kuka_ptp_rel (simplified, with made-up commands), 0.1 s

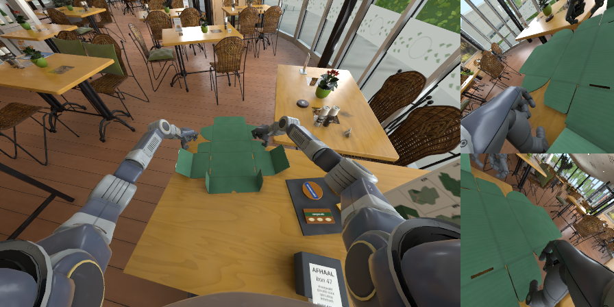R joints 28 62 -73 40 80 -44 -35, 684 -195 20, 3 2 -100, 82 57 4, 26, tips 16 18 107, 16 76 108, 6 43 74, -10 40 66, -21 39 60. L joints 22 56 -53 38 65 -50 -38, 687 182 18, 3 -2 -100, -81 58 -3, 26, tips 16 -18 107, 16 -75 107, 6 -44 74, -10 -40 66, -21 -39 60. Torso joints 581. Base. Head -3 52. Camera 110 -4 656, 62 -3 -79, -5 -100 0

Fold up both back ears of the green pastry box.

R: PTP_REL {A1 -0.36, A2 -0.14, A3 1.07, A4 -2.10, A5 1.13, A6 -0.09, A7 -2.70}
R: GRIP(26.6)
L: PTP_REL {A1 -1.65, A2 0.30, A3 0.36, A4 -1.83, A5 0.19, A6 0.95, A7 -0.21}
